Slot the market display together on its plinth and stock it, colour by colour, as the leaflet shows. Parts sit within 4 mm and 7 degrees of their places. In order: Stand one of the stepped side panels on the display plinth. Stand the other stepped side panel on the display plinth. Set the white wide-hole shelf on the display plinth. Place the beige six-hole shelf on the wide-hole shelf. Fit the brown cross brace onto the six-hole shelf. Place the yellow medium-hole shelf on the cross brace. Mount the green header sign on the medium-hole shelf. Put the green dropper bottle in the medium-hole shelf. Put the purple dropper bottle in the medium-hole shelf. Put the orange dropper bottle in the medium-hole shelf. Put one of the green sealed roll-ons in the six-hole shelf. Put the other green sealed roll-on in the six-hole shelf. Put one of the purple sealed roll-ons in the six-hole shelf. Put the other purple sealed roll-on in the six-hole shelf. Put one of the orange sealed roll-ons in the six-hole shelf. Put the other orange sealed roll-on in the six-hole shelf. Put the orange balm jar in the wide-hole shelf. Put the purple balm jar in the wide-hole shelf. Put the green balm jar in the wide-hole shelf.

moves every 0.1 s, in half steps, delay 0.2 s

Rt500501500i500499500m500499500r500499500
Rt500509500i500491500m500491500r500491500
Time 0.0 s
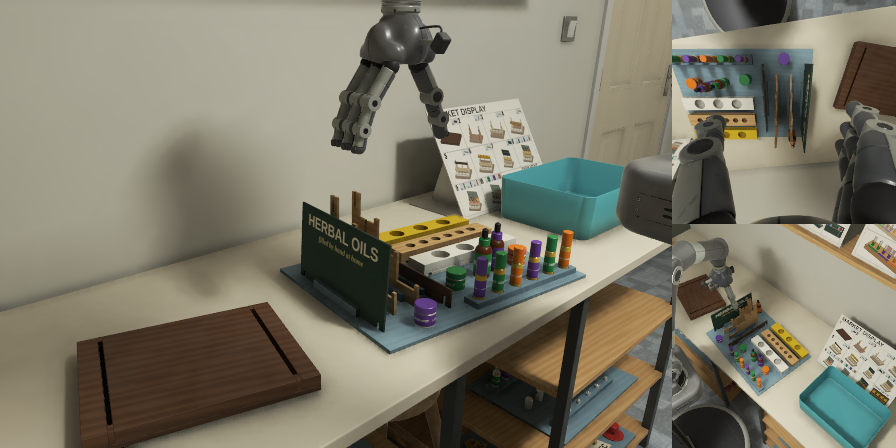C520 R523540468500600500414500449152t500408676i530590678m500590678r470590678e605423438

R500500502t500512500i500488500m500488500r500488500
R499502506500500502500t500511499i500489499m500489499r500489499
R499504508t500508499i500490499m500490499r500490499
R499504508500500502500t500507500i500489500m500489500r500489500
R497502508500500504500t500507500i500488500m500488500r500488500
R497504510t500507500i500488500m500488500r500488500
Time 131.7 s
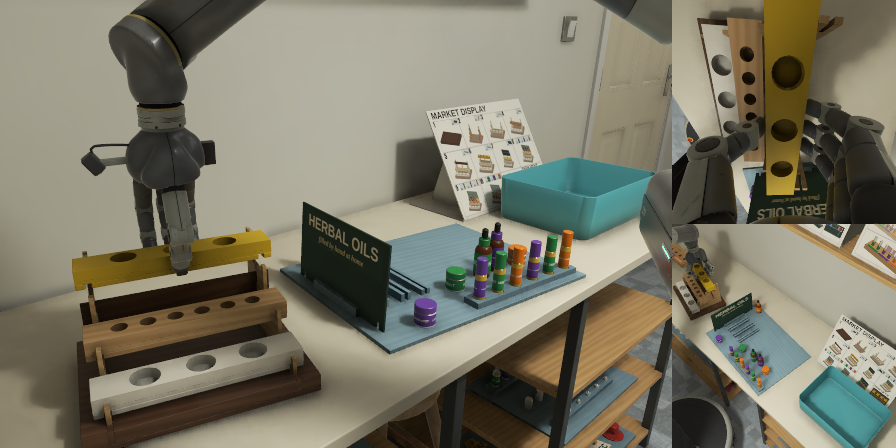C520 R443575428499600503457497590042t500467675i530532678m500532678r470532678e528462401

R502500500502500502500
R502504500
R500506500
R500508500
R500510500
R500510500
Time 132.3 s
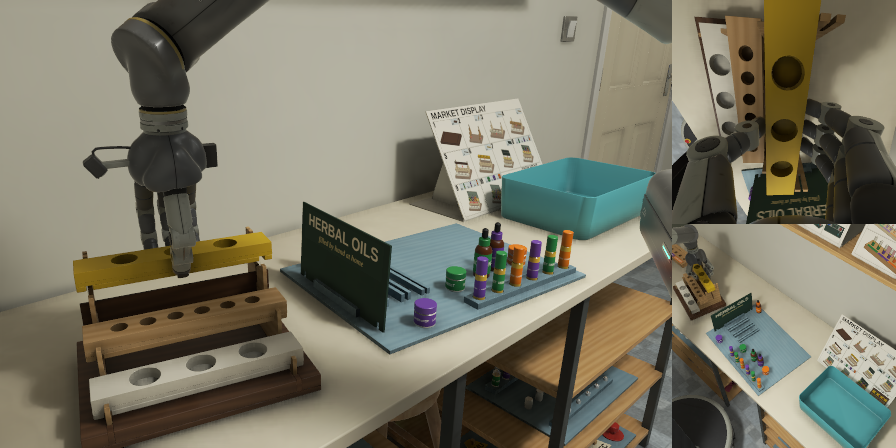C520 R443576428498600504457495590042t500467675i530532678m500532678r470532678e529462400

R500510500
R500510500
R500508500
R500508500
R500508500
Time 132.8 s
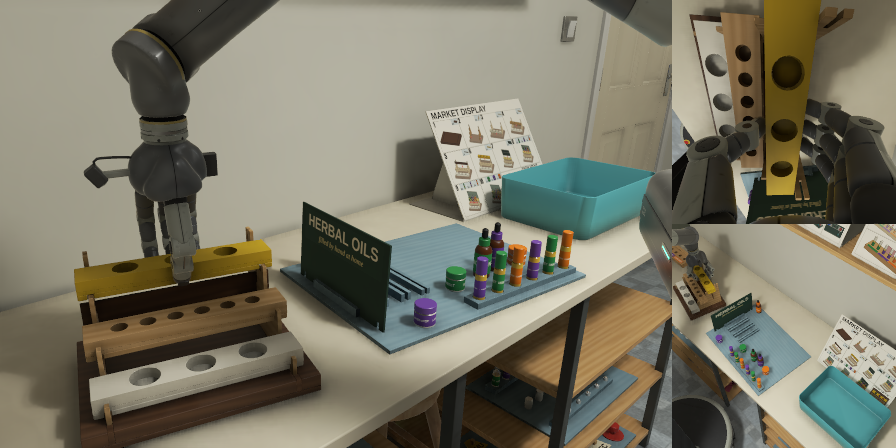C520 R443579428498600504457496590042t500467675i530532678m500532678r470532678e528463400

R502506500
R502506500e499504508
R502506500
hold
hold
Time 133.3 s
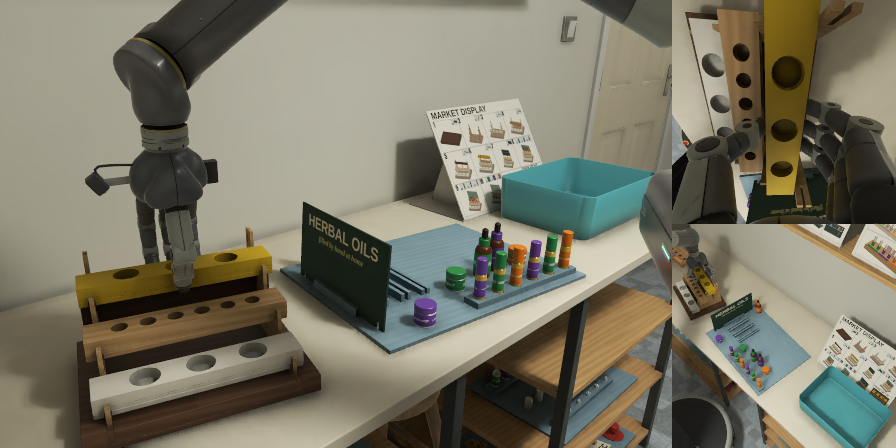C520 R443582428498600504457495590042t500467675i530532678m500532678r470532678e527465401

Rt500514496i500492498m500492498r500492498
R500500502t500499500i500499500m500499500r500499500
Rt500498500i500501500m500501500r500501500
R500498500t500498500i500503500m500503500r500503500
Rt500498500i500504500m500504500r500504500
R500496500t500495500i500507500m500507500r500506500
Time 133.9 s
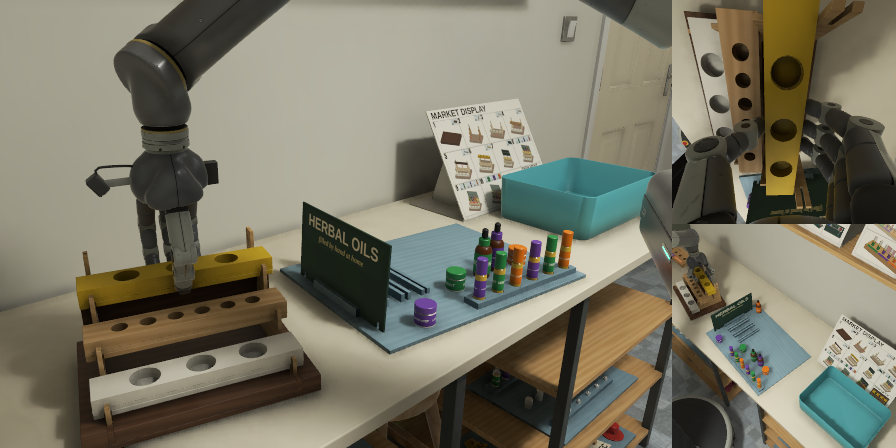C520 R443582428498600504457495590046t500464676i530533678m500533678r470533678e527465402

R500486500t500494500i500505500m500505500
R500474500t500496500
R502462500502504500500
R504456502502508500500
R509462505504512502500
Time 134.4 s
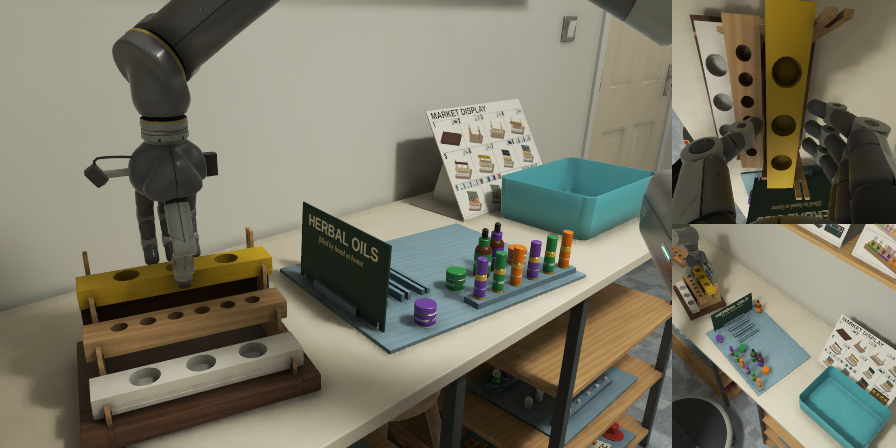C520 R443578428498600504458495590057t500459675i530539678m500539678r470539678e528463401

R515470510504518502500
R528474517506526503500
R537476524509530505500
R543478529509532505500
R548484531509532505500
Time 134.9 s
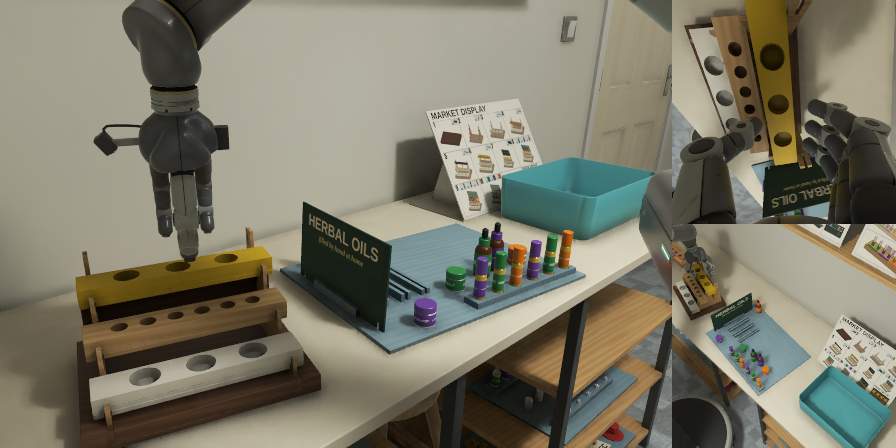C520 R448569431496599510475490596057t500459675i530539678m500539678r470539678e533455398

R550488533509530505500
R552488535509530505500
R554490536507532507500
R554492536507532509500
R554494538509530507500
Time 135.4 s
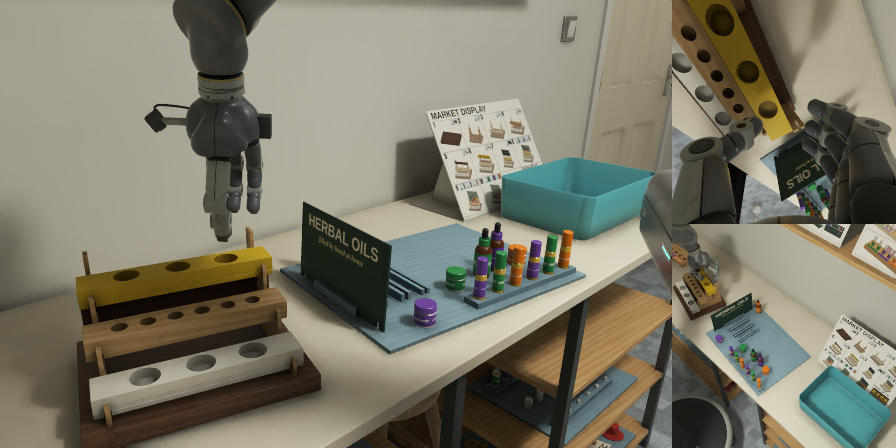C520 R461565440495598519505482598057t500459675i530539678m500539678r470539678e540445394

R556494538509530507500
R556496538507530509500
R556496538507530511500
R557498540507532511500
R556500538507532509500
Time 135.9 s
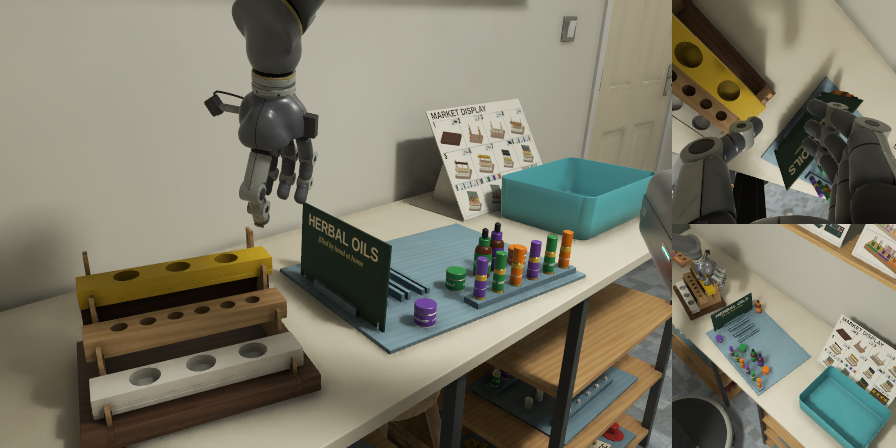C520 R477563451492596527536477591057t500459675i530539678m500539678r470539678e548438390

R554500536507530511500
R552502535507528511500
R550504533507528511500
R548508533507530513500
R543512527507528513500
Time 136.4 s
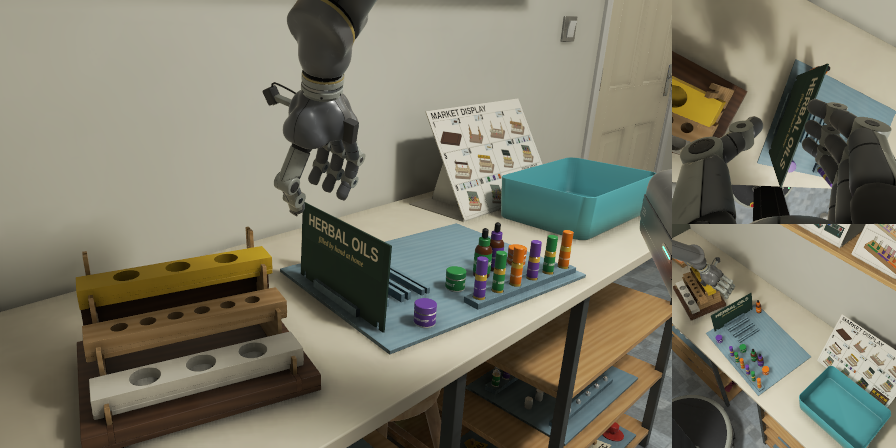C520 R492563462491593535563478575057t500459675i530539678m500539678r470539678e553434388

R535514522505524511500
R524518516505520510500
R513518511505514508500
R506516503502508504500
R502512500
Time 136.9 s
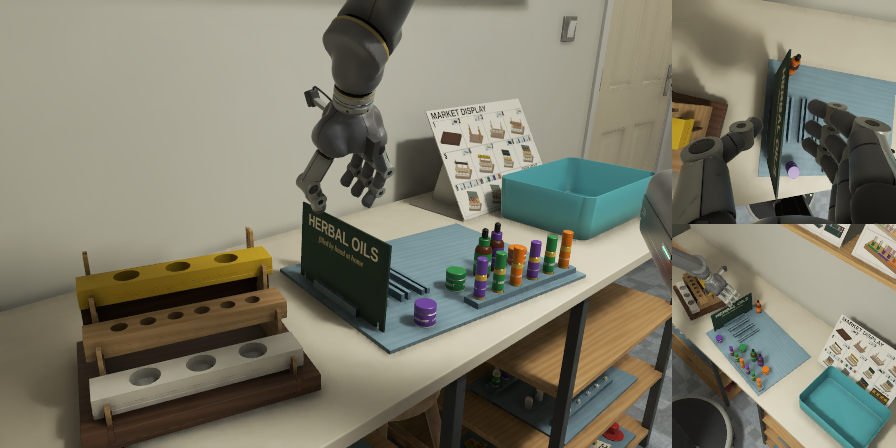C520 R501567468489590543581483557057t500459675i530539678m500539678r470539678e552434385

hold
hold
hold
R502514500t500504500i500496500m500496500r500496500
R502532502t500511500i500488500m500488500r500488500
R502550502t500511500i500488500m500488500
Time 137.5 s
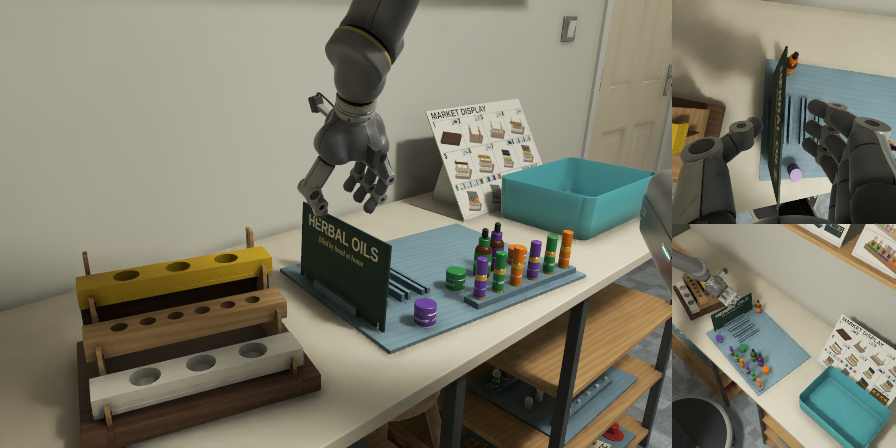C520 R501569469489589543582483555057t500459675i530539678m500539678r470539678e550435384

R500560500500500502500t500511500i500488500m500488500r500488500
R500556500t500511500i500488500m500488500r500488500
R500544500t500510500i500495500m500495500r500495500
R502528500500500500500t500504500i500494500m500494500r500495500
R502514500t500504500r500497500
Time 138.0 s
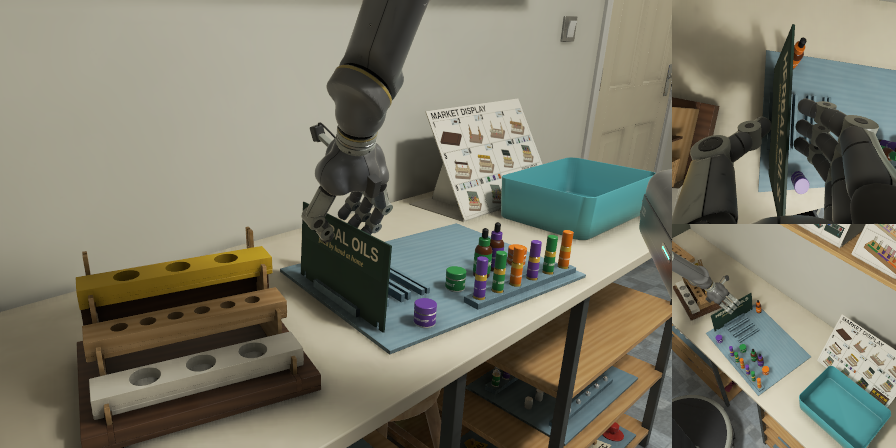C520 R502581469489589543582483555033t500470675i530526678m500526678r470526678e542442387

R500506500t500501500r500498500
Rt500507498i500496499m500496499r500496499
Rt500501500i500498500m500498500r500499500
Rt500506498i500496499m500496499r500496499
Rt500500501i500499500m500499500r500499500
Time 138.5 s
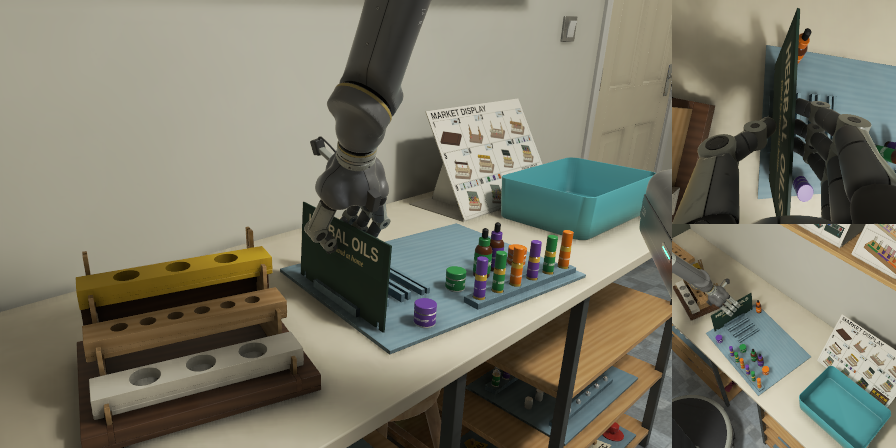C520 R502586469489589543582483555017t500478675i530519678m500519678r470519678e539445388

Rt500501501i500497500m500497500r500498500
Rt500502501i500496500m500496500r500496500
hold
Rt500504500i500495500m500495500r500496500
Rt500504500i500496500m500496500r500496500
Rt500504500i500496500m500496500r500496500
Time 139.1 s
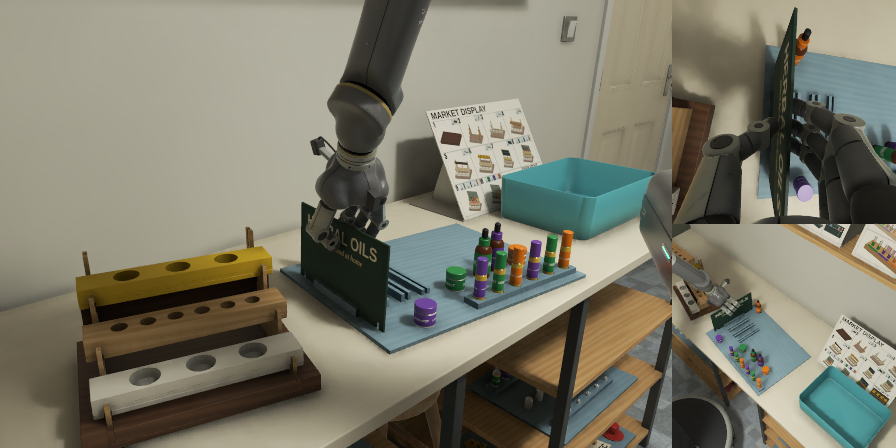C520 R502586469489589543582484555007t500483675i530513678m500513678r470514678e539445389

Rt500499500i500501500m500496500r500496500
Rr500496500
Rt500505498i500496498m500498499r500499499
Rt500517493i500490497m500493497r500494497
Rt500526487i500485494m500489494r500490495
R500498500t500527486i500485494m500487494r500489495
